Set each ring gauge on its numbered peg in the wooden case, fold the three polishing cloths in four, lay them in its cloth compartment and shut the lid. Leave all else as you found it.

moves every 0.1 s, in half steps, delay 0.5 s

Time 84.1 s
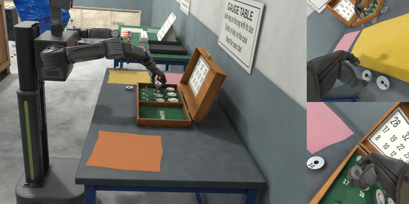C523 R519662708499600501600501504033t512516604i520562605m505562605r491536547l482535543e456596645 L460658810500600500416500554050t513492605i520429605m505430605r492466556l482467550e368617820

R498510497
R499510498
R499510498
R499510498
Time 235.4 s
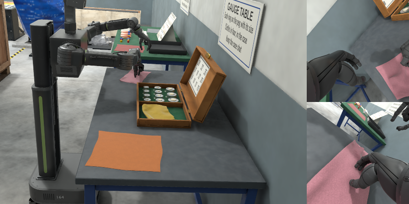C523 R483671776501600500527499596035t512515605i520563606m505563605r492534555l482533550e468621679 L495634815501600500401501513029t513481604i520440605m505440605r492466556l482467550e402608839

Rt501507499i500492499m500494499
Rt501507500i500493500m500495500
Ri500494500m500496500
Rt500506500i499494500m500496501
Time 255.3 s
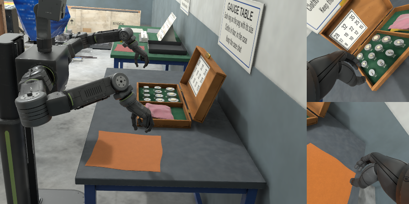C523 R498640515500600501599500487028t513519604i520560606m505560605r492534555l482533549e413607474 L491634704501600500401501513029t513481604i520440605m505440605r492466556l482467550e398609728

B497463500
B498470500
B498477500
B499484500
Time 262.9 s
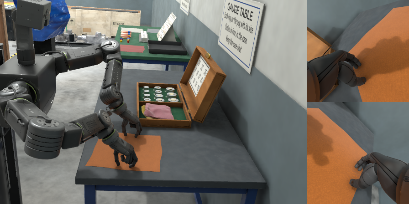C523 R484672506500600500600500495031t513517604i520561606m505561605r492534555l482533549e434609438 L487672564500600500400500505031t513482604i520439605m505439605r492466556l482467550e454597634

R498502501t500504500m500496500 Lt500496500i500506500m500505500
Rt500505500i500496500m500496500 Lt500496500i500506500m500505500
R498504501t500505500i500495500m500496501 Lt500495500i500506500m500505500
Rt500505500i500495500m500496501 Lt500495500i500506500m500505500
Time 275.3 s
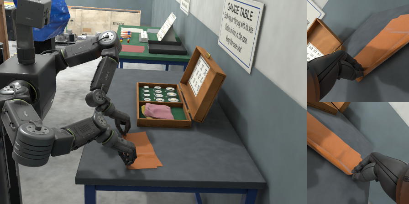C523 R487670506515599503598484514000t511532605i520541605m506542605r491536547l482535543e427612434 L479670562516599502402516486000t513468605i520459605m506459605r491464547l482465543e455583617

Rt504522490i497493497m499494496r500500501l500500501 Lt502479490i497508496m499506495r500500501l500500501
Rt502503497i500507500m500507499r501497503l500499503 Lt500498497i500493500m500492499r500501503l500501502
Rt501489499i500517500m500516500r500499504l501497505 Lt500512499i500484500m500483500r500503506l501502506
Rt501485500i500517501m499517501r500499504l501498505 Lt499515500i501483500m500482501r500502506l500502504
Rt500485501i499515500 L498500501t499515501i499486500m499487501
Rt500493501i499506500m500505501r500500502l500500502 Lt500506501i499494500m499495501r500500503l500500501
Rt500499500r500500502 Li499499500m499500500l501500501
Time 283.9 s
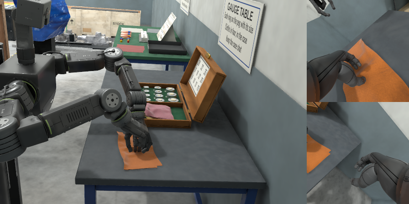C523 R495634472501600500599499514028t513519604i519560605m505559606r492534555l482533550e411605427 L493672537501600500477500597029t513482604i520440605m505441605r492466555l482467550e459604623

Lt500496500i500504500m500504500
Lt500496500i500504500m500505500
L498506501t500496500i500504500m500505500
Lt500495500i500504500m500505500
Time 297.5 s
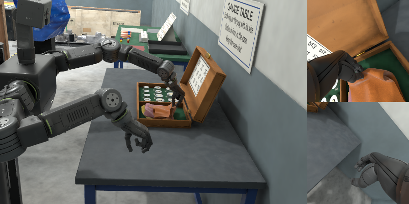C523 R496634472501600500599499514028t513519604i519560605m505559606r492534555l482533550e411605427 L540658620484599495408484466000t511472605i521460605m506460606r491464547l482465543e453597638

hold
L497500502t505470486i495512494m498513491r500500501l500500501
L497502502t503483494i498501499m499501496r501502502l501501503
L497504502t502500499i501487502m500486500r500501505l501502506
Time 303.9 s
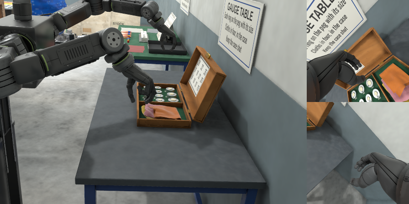C523 R495590473501600500599499514028t513519604i519560605m505559606r492534555l482533550e411563427 L524588634500600500400500495024t513479604i520442605m505442605r492466556l482468550e430545662

R496448501e503448500 L496446501e503448498
R496448501e503448500 L497446500e503450498
R497448500e504448502 L497448500e503450498
R497450500e504448502 L498450501e503450498
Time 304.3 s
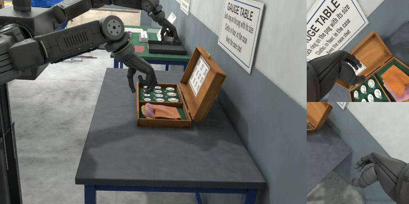C523 R496582473501600500599499514028t513519604i519560605m505559606r492534555l482533550e411555427 L524580634500600500400500495024t513479604i520442605m505442605r492466556l482468550e430537662

R498454501e503450500 L498454501e503452498
R498462501e503452500 L497462500e504456499
R497472500e503464500 L497472500e503464498
R497484500 Le503480498
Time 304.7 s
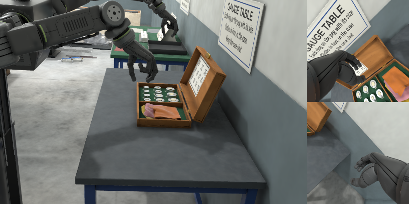C523 R495573473501600500599499514028t513519604i519560605m505559606r492534555l482533550e411546427 L523571634500600500400500495024t513479604i520442605m505442605r492466556l482468550e430527662

hold
hold
hold
L496496501 B500503498
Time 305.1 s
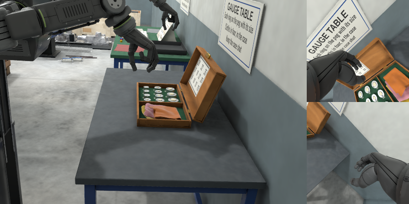C523 R496566473500600500599500514028t513519604i519560605m505559606r492534555l482533550e411537427 L524563634500600500400500495024t513479604i520442605m505442605r492466556l482468550e430519662

B499510491
R495496504 B497520482
R495494509 B496530474
B496539467
B496546461
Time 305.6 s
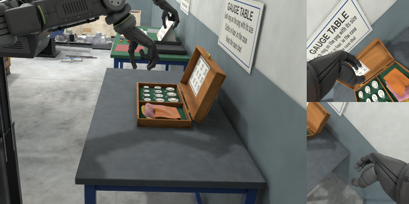C523 R496564473501600500599500514028t513519604i519560605m505559606r492534555l482533550e411535427 L524562634500600500400500495024t513479604i520442605m505442605r492466556l482468550e430516662

B495553455
B495558450
B495561447
B495562446
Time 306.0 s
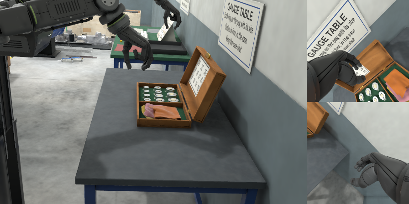C523 R490565473500600500600500509028t513519604i519560605m505559606r492534555l482533550e403535433 L526562633500600500400500500024t513479604i520442605m505442605r492466556l482468550e434516668

B495562447
B495560448
B495557451
B495552456
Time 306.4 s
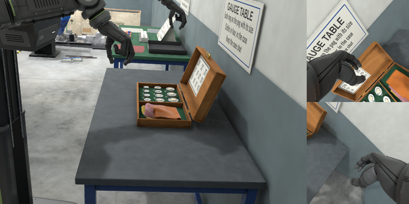C523 R476564482501600500600499495028t513519604i519560605m505559606r492534555l482533550e385535452 L533562635500600500401500514024t513479604i520442605m505442605r492466556l482468550e446516680

B496545461
L498498497 B496537468
B497528476
B498518484
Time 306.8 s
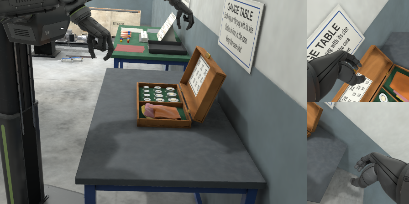C523 R461564492501600500598499479028t513519604i519560605m505559606r492534555l482533550e366535478 L542562634500600500404500530024t513479604i520442605m505442605r492466556l482468550e464516693

B499508492
hold
hold
hold
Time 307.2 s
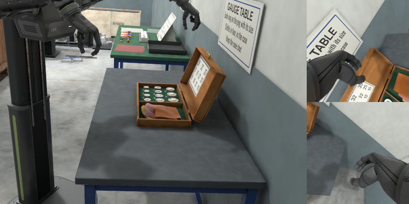C523 R451564502500600499595499468028t513519604i519560605m505559606r492534555l482533550e355535499 L549562634500600499409500541024t513479604i520442605m505442605r492466556l482468550e478516700

hold
hold
hold
hold
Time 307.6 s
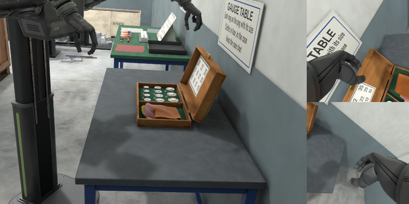C523 R449564504500600499594499465028t513519604i519560605m505559606r492534555l482533550e352535504 L550562633500600500410500544024t513479604i520442605m505442605r492466556l482468550e481516702

hold
hold
L505502509498496501500t500503500i500497500m500497500
L515508519496492501500
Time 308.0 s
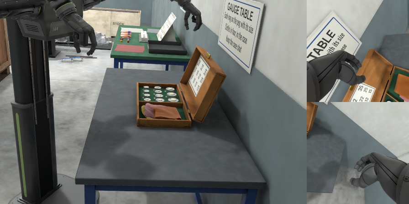C523 R448564504500600500594499465028t513519604i519560605m505559606r492534555l482533550e352535504 L550562632500600500410500544024t513479604i520442605m505442605r492466556l482468550e481516702

L531518536492482503500
L544526549489474506500
L554534559485470507500
L560536562485468507500
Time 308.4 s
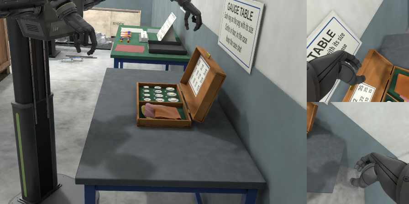C523 R448564504500600500594499465028t513519604i519560605m505559606r492534555l482533550e352535504 L550562632500600500410500544024t513479604i520442605m505442605r492466556l482468550e481516702

L561538564485466507500
L559536565485464507500e511522489
L557534562485464507500
L554534559485466507500
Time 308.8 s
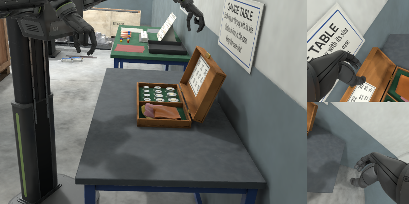C523 R448564504500600500594499465028t513519604i519560605m505559606r492534555l482533550e352535504 L555565637498600496406499535030t513482604i520440605m505439605r492466556l482468550e482519703

L551538551488472504500
L548544541491478502500
L547554527496486501500
L542560515
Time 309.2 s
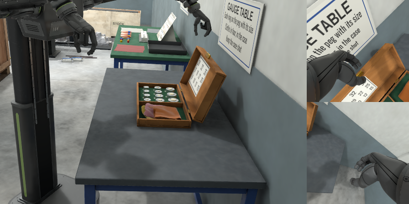C523 R448564504500600500594499465028t513519604i519560605m505559606r492534555l482533550e352535504 L565571647494599486401497516030t513482604i520440605m505439605r492466556l482468550e483524702

L533554507
L521540501
L508522501
hold
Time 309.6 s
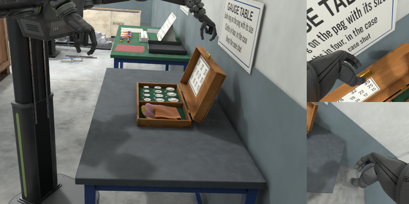C523 R448564504500600500594499465028t513519604i519560605m505559606r492534555l482533550e352535504 L575578656494597477400493498030t513482604i520440605m505439605r492466556l482468550e486529699

hold
hold
hold
hold
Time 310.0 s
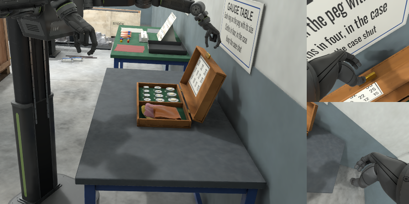C523 R449564504500600500594499465028t513519604i519560605m505559606r492534555l482533550e352535504 L582588658494597476400493496030t513482604i520440605m505439605r492466556l482468550e489536691

hold
hold
L494498499
hold
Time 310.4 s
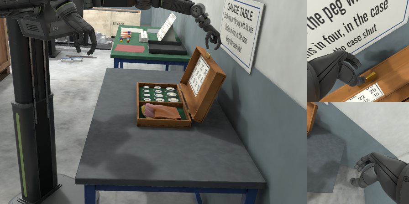C523 R448564504500600500594499465028t513519604i519560605m505559606r492534555l482533550e352535504 L582589658495597476400493495030t513482604i520440605m505439605r492466556l482468550e489537690

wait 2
L496502501
L493506501
L491512502
L490516503
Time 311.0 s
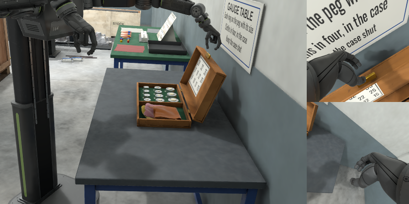C523 R448564504500600500594499465028t513519604i519560605m505559606r492534555l482533550e352535504 L582589658495597476400493495030t513482604i520440605m505439605r492466556l482468550e489537690

L490520503498500501500
L488522501
L490524500
L488524501
L488524501
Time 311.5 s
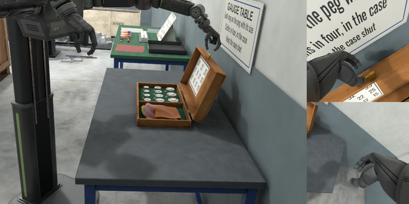C523 R448564504500600500594499465028t513519604i519560605m505559606r492534555l482533550e352535504 L582590658495597476400493495030t513482604i520440605m505439605r492466556l482468550e489537691

L490522500500502500500
L491516502
L493512501
hold
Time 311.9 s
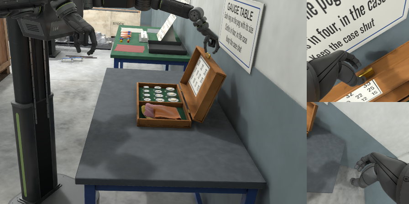C523 R448564504500600500594499465028t513519604i519560605m505559606r492534555l482533550e352535504 L581595658494597475400493496030t513482604i520440605m505439605r492466556l482468550e489539692

hold
hold
L496498501
hold
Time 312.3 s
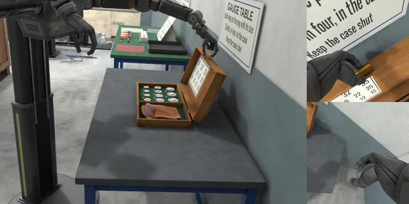C523 R448564504500600500594499465028t513519604i519560605m505559606r492534555l482533550e352535504 L580598658494597475400493496030t513482604i520440605m505439605r492466556l482468550e489540693

Lt500496500i500503500m500503500
Lt500494500i500505500m500505500
Lm500505500
Lt500495500i500505500m500506500
Lt500496500i500505500m500506500
Lt500496500i500505500m500506500
Lt499500500i500505500m500506500
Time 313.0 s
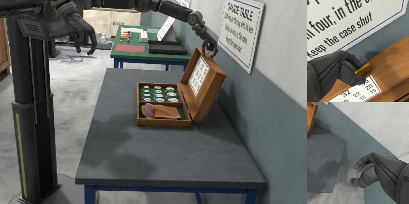C523 R448564504500600500594499465028t513519604i519560605m505559606r492534555l482533550e352535504 L579599658494597475400493496029t513481604i520440605m505440605r492466556l482468550e489541693

Lt500501500i500505500m500506500
Li500505500m500506500
Li500505500m500506500
Li500506500m500501499
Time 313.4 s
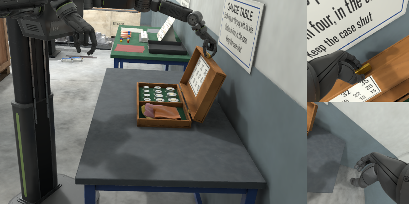C523 R448564504500600500594499465028t513519604i519560605m505559606r492534555l482533550e352535504 L579599658494597475400493496016t513475605i520446605m505447606r492466556l482468550e489541693

Lt500494499i499503499m500503498
Lt501486496i498506497m499507496r500500498l500499498
Lt502478492i497510494m499511494l501500498
Lt502477491r500500497l501500498
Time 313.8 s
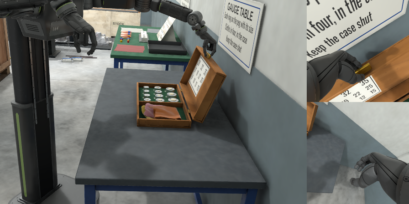C523 R448564504500600500594499465028t513519604i519560605m505559606r492534555l482533550e352535504 L579599658494597475400493496010t513475605i520452606m505454606r492466556l482468550e489541693

L496498501500500500500l501500498
Lt502478492r500500498
Lt502479492r500500498l500500498
hold
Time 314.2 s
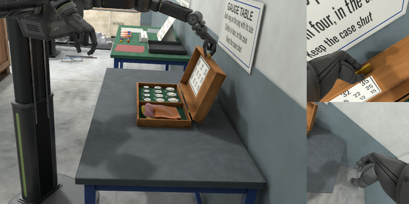C523 R449564504500600500594499465028t513519604i519560605m505559606r492534555l482533550e352535504 L579599658494597475400493496009t513476605i520454607m505455606r492466555l482467550e489541693

Lr500500498l500500498
hold
Li498509496m498511494r500500498l500499498
L496496501
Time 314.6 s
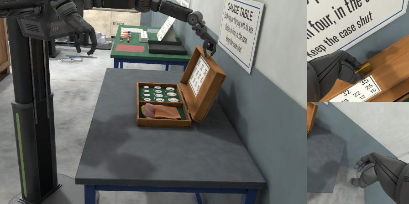C523 R449564504500600500594499465028t513519604i519560605m505559606r492534555l482533550e352535504 L579599658493597475400492496007t513474604i520454605m506455606r492466552l483467546e489541693

hold
Lr500499499l500499499
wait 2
L491492502499498496500e498486504
L486490501499498493500i499509497r500499499
L473486501500498490500
L460484501500500487500
L446482499500500484500e475482565
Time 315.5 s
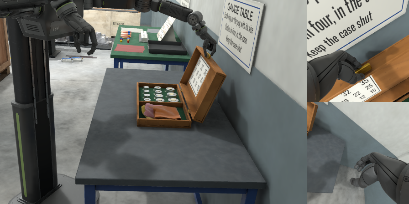C523 R449564504500600500594500465028t513519604i519560605m505559606r492534555l482533550e352535504 L579599658493597476400492496007t513474604i519454605m506455606r492466548l482465543e489541693

L440482499500500484500e469494570
L438482498499500483500e468504569
L438486498499502483500e467504562
L436488497501502482500e468500553
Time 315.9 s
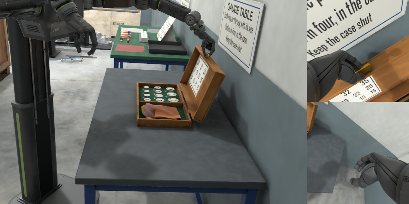C523 R449564504500600500594500465028t513519604i519560605m505559606r492534555l482533550e352535504 L577598658497597476400496495007t513474604i521454606m506455606r492465547l482465543e488538697

L435486498501502482500e468504550
L435490498500500484500
L435492498500500484500i497509496r499499499
L436496500500500484500t502480493i497510496m498511495
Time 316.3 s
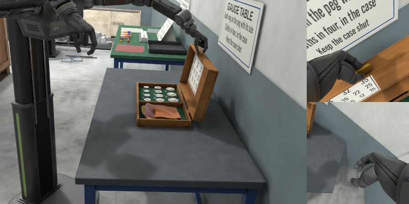C523 R448564504500600500594500465028t513519604i519560605m505559606r492534555l482533550e352535504 L568596658507597476400506495007t513474604i521454605m506455606r492465547l482465543e482535709

L436498500499500483500
L436500500499500483500
L436504500500500484500t502480492m503512493
L436506500500500484500
